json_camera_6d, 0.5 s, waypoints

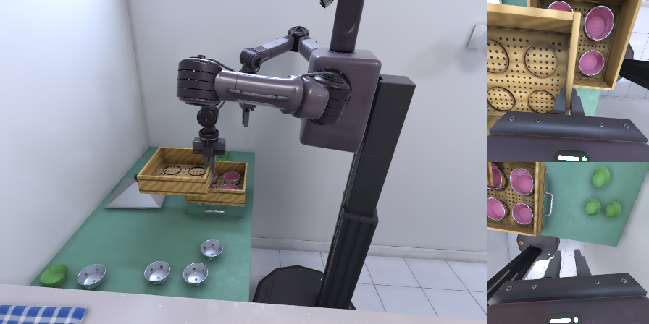R 9 -180 1241, -4 88 47, -20 -47 86, 25. L -122 28 994, -3 88 47, 100 5 -3, 8. Base. Camera 715, 3 -88 -47
{"right": {"position": [0.009, -0.180, 1.241], "rotation": [-0.980, 0.061, -0.191, -0.197, -0.471, 0.860], "gripper": 0.025}, "left": {"position": [-0.122, 0.028, 0.994], "rotation": [0.053, -0.473, 0.880, 0.998, 0.048, -0.034], "gripper": 0.008}, "base": [0.000, 0.000, 0.000]}

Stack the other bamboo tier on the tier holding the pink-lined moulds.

{"right": {"position": [0.010, -0.181, 1.241], "rotation": [-0.980, 0.060, -0.192, -0.197, -0.471, 0.860], "gripper": 0.025}, "left": {"position": [-0.031, 0.002, 1.049], "rotation": [0.062, -0.480, 0.875, 0.998, 0.058, -0.039], "gripper": 0.000}, "base": [0.000, 0.000, 0.000]}
